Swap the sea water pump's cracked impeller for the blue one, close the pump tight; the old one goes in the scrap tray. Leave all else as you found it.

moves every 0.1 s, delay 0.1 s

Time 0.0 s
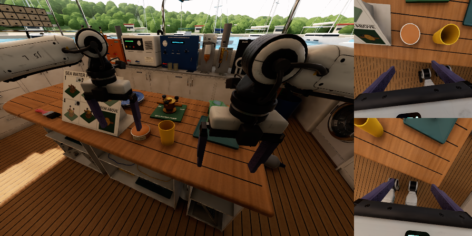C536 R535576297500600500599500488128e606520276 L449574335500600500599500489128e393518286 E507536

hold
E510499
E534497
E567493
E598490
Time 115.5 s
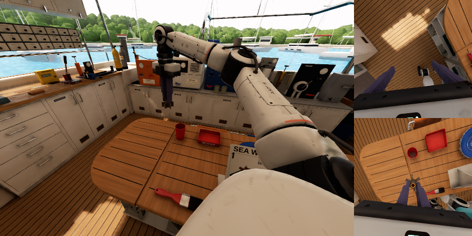C533 R489563386500600500575500434022e546517341 L385575249500600500569500573128e390520175 E454533

R507504502
R516508504
R526514508
R535519511499501500500
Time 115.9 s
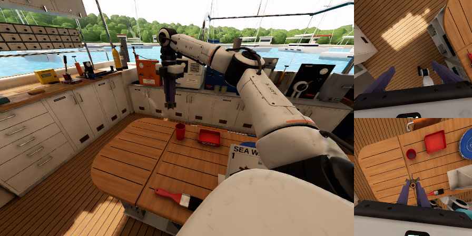C533 R494566387500600500575500434022e549518342 L385575249500600500569500573128e390520175 E454533

R541523512499502500500
R545525513500502500500
R546525514500502500500
R547525514500502500500
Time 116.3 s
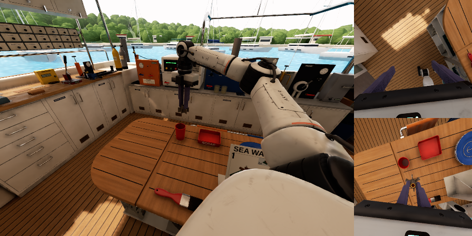C533 R512576393500600500574500432022e563524342 L385575249500600500569500573128e390520175 E454533

R547526513500502499500
R546526514
R546525514500502500500
R546526514
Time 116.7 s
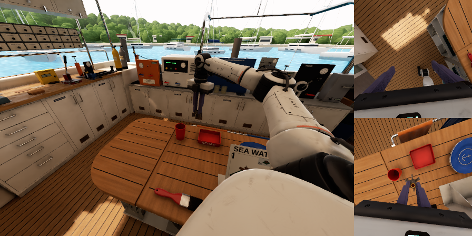C533 R533587399500600499572500431022e575531340 L385575249500600500569500573128e390520175 E454533

R543529513501502500500
R539534512501502499500
R532541509500502499500
R524545507500502500500
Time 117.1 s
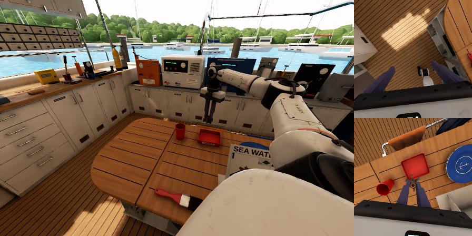C533 R551602405500600500570500428022e582536337 L385575249500600500569500573128e390520175 E454533

R515544505
R508539503501501500500e498505500
R503528501
R500518500
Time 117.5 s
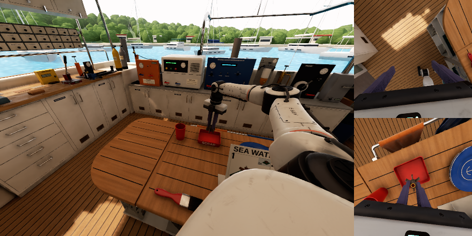C533 R557621406500600500568500427022e583541337 L385575249500600500569500573128e390520175 E454533

R499510500
R500505500
R500502500
hold
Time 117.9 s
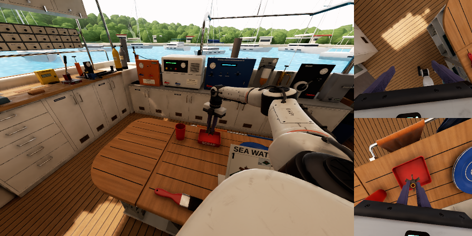C533 R557625406500600500568500427022e582542337 L385575249500600500569500573128e390520175 E454533

hold
R500508500
R500517500
R500527500
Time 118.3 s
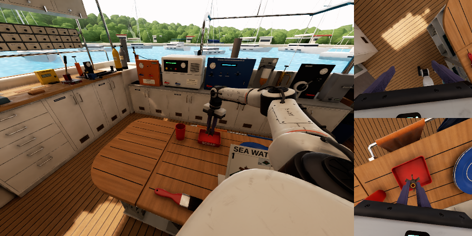C533 R557627406500600500568500427022e582542338 L385575249500600500569500573128e390520175 E454533

R500532500
R500528500
R500520500
R500512500
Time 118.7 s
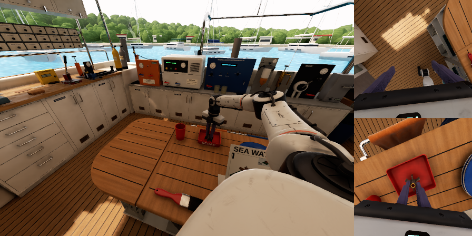C533 R557639406500600500568500427022e578546339 L385575249500600500569500573128e390520175 E454533

R500506500500500500514
hold
hold
hold
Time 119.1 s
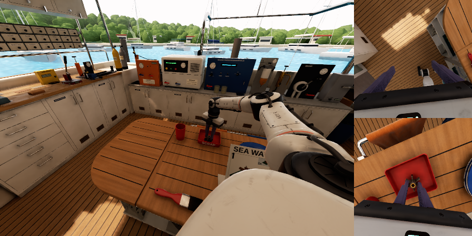C533 R557642406500600500568500427036e577547340 L385575249500600500569500573128e390520175 E454533

hold
hold
R500491500
R500481500500501500500
R501469500500507500500
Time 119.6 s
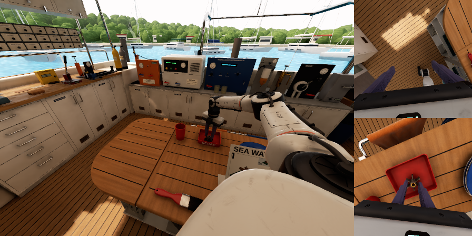C533 R557639406500600500568500427036e578546339 L385575249500600500569500573128e390520175 E454533

R500459500500516500500
R501454497500532500500
R501453495500546500500
R503454492499552500500
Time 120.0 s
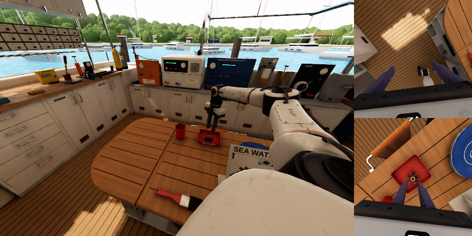C533 R557618405500600501528501404036e585541336 L385575249500600500569500573128e390520175 E454533

R503454489499554500500
R505455485499554500500
R506457481499554500500
R507459478499554500500
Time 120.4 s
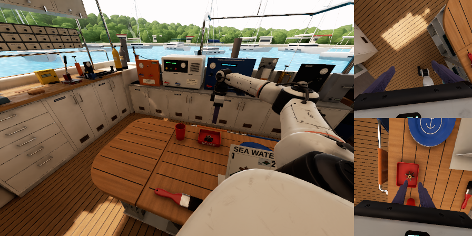C533 R559598399500600500449500414036e592540331 L385575249500600500569500573128e390520175 E454533

R507460475499554500500
R508461473499554499500
R508464474499551499500
R505477483499534500500
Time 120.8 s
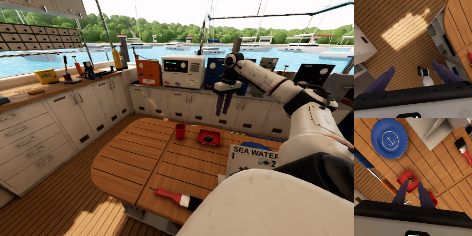C533 R562583389500600501405500468036e597540328 L385575249500600500569500573128e390520175 E454533

R502491492499515500500
R501497496499506500500
R501497497499505500500
R500496497499505500500
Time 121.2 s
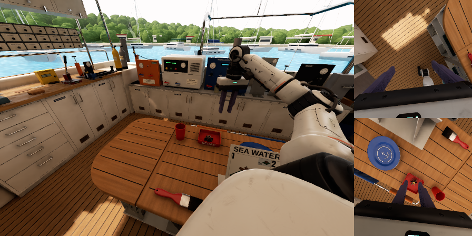C533 R564578385500600500400500494036e599541326 L385575249500600500569500573128e390520175 E454533

R500496497500505500500
R501496497500505500500
R501496497500505500500
R501496497500505500500e500500500
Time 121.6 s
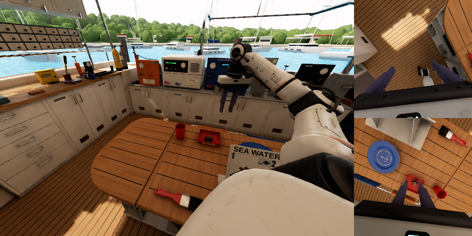C533 R564576384500600500400500501036e599541326 L385575249500600500569500573128e390520175 E454533

R501496497500505500500e501499500
R501496497500506500500
R501496497500506500500
R501496497499505500500
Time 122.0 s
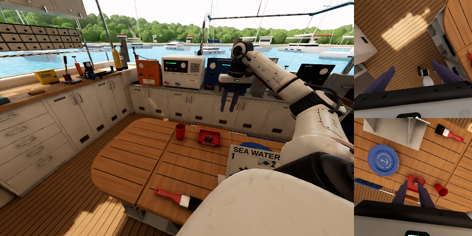C533 R564575383500600501401500510036e600541325 L385576249500600500569500573128e390520175 E454533

R501495497499505500500
R501495497499505499500e503489497 Le501500500
R501495497500505499500
R500494496500506500500
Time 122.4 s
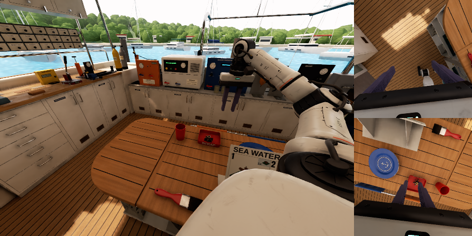C533 R565573382500600500401500517036e601539324 L385576249500600500569500573128e390520175 E454533

R502490493500506500500e505489494 Le501500500
R503487492500505500500e506487491
R501492494500503500500e503490495
R500497498
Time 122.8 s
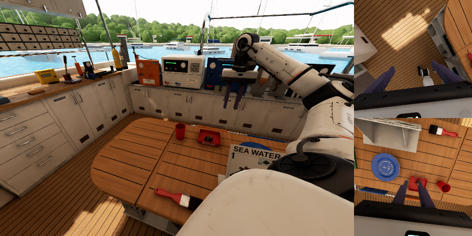C533 R566568379500600500403500525036e602533322 L385575249500600500569500573128e390519175 E454533

hold
hold
B499500501
B495500504
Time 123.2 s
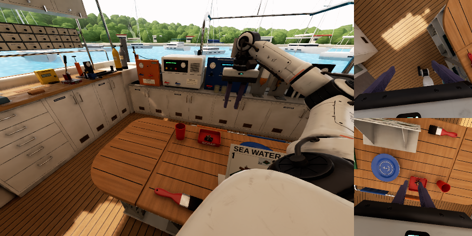C533 R566568379500600500403500525036e603532321 L385575249500600500569500573128e390519175 E454533

B488500511
B481500518
B474499524
B467499530
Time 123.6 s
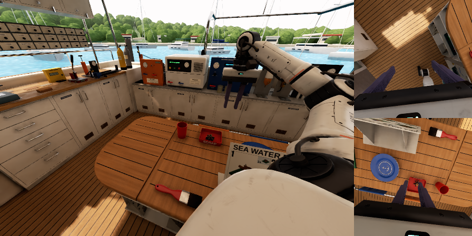C533 R566568379500600500403500525036e603532321 L385575249500600500569500573128e391519175 E454533

R500500500 L500499499 B460499536
B455498542
B450498547
R500500500 L501500500 B445497552
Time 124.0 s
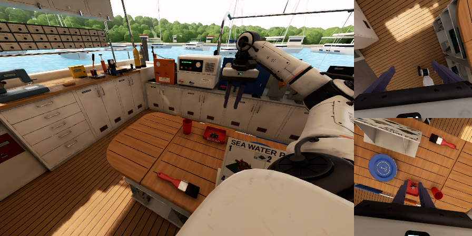C533 R566568379500600500403500525036e603532321 L385575249500600500569500573128e390519175 E454533

L501500499 B440497556
B437497559
R500500500 B434496561
B432496563
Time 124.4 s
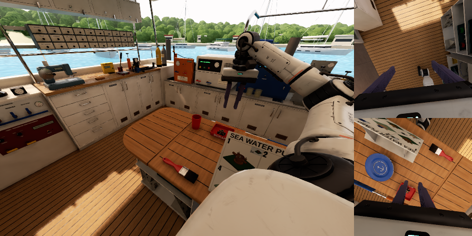C532 R565568379500600500403500525036e603533322 L385575249500600500569500573128e387519180 E454533

B431496565
B430496566
B429495566
B430495565
